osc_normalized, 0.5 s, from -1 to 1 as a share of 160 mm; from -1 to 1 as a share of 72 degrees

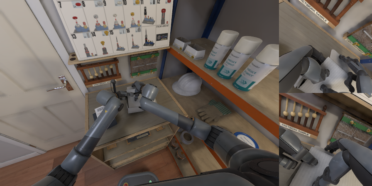R 618 -37 135, 24 27 -93, 97 2 25, 96, tips 18 -8 123, 29 104 124, 6 109 124, -13 41 67. L 602 -2 140, 28 -88 -39, -64 -47 61, 1, tips 17 -43 121, 25 -62 123, 6 -58 123, -14 -43 57. Base. Head -7 47. Camera 129 -9 652, 68 -8 -73, -12 -99 0

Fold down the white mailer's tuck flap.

[-0.098, 0.002, 0.042, -0.003, 0.231, 0.000, -0.73, -0.001, -0.006, -0.006, -0.001, -0.008, 0.003, 0.000, -0.036, 0.001, 0.000, 0.000, 0.000, 0.019, -0.002, -0.021, -0.003, 0.036, 0.000, 1.00, 0.000, 0.000, 0.000, 0.000, 0.000, 0.000, 0.000, 0.000, 0.000, 0.000, 0.000, 0.000, 0.000, 0.000, 0.000, 0.000, 0.000]
